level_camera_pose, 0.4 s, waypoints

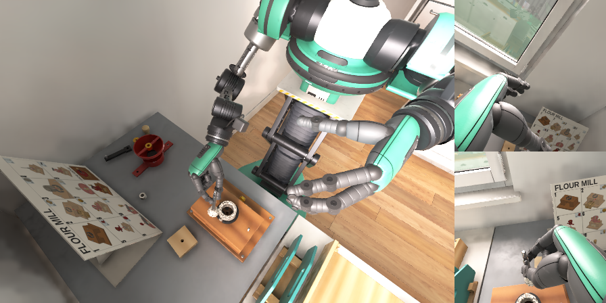R -8 530 225, 31 74 -59, -88 -1 -47, 0, tips 15 38 124, 17 57 125, 7 45 63, -10 42 57, -22 42 51. L 111 240 165, -90 35 25, 25 -4 97, 96, tips 15 12 123, 21 -106 124, 4 -106 125, -13 -107 122, -28 -104 102. Base. Camera 775, 4 82 57, 100 -5 0
R498633306531574441412499453000t500500500i500500500m500500500r500500500l500500500 L528560291410535525525496597096t500500500i500500500m500500500r500500500l500500500 B500500500

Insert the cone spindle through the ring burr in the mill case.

R508635311535575443414500448000t504521491i503480490r501499501l501499501
